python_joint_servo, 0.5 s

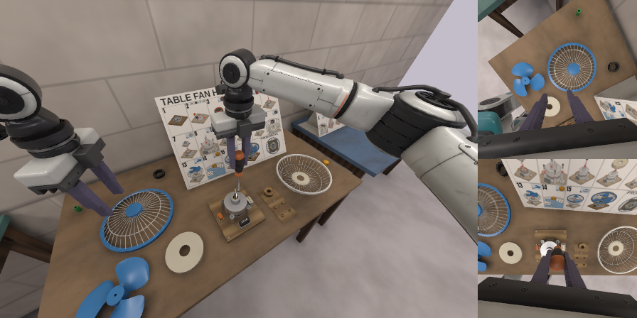R joints 93 10 -82 74 91 -99 -137, 506 -16 224, 0 0 -100, 36 -93 0, 29. L joints 112 68 -102 119 102 -94 -34, 380 300 229, 0 0 -100, 100 8 0, 50. Torso joints 393. Base. Camera 153 -3 567, 73 -3 -68, -4 -100 0
right.servo_j([1.625, 0.169, -1.436, 1.285, 1.580, -1.723, -2.391])
right.gripper.move(0.029)
left.servo_j([1.958, 1.183, -1.777, 2.081, 1.776, -1.632, -0.597])
left.gripper.move(0.050)
torso.move(0.393)
base.move(0.000, 0.000, 0.000)

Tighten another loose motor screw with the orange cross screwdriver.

right.servo_j([1.624, 0.171, -1.447, 1.288, 1.581, -1.712, -1.997])
right.gripper.move(0.000)
left.servo_j([1.955, 1.183, -1.779, 2.081, 1.773, -1.629, -0.597])
torso.move(0.394)
